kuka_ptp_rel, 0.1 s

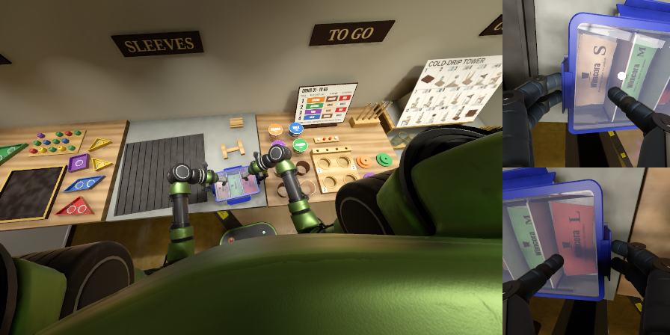R joints -3 -12 111 49 -93 99, 384 -97 61, 0 16 -99, -1 -99 -16, 55, tips 0 -36 144, 12 37 146, -12 36 146. L joints -4 -11 110 49 -93 99, 386 91 60, 0 -16 -99, -2 -99 16, 51, tips 0 35 143, 12 -34 146, -12 -34 146. Torso joints 743. Base. Camera 87 -15 866, 40 -9 -91, -23 -97 0

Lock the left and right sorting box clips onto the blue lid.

R: PTP_REL {A1 -0.63, A2 0.12, A3 0.15, A4 -0.59, A5 0.07, A6 0.66}
R: GRIP(64.5)
R: SET_index({index_x 0.0, index_y -1.1, index_z 0.0})
R: SET_middle({middle_x 0.0, middle_y -1.0, middle_z 0.0})
L: PTP_REL {A1 -0.68, A2 0.07, A3 0.14, A4 -0.67, A5 0.21, A6 0.59}
L: GRIP(64.4)
L: SET_thumb({thumb_x 0.0, thumb_y 1.0, thumb_z 0.3})
L: SET_index({index_x 0.0, index_y -1.2, index_z 0.1})
L: SET_middle({middle_x 0.0, middle_y -1.2, middle_z 0.1})
